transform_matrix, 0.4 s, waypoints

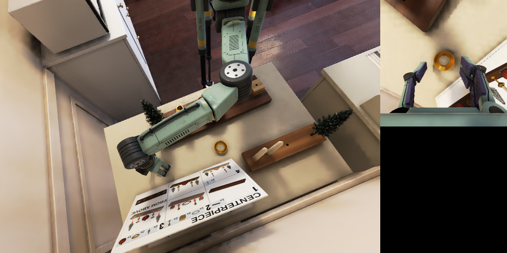R 830 -220 49, -1 0 -100, 34 94 0, 75. Base. Camera 906 7 754, -34 -16 -93, -15 98 -12
matrix: -0.942 0.335 -0.005 0.830 0.336 0.942 -0.003 -0.220 0.004 -0.005 -1.000 0.049; gripper: 0.075
base: 0.000 0.000 0.000

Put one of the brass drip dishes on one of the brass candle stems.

matrix: -0.942 0.336 0.005 0.831 0.336 0.942 0.005 -0.220 -0.003 0.007 -1.000 0.020
